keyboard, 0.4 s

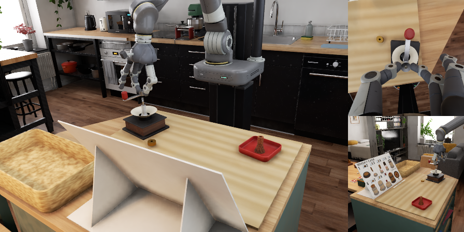R -144 351 1053, -12 99 -6, -70 -4 72, 20, tips 0 -23 175, 30 94 177, 0 20 178, -30 95 176. Base. Camera 534, -2 41 91, 100 6 0

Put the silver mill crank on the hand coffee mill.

> a1 f2 w1 x14 thumb 0 -9 4 index 0 1 1 middle 0 14 8 ring 0 0 -1
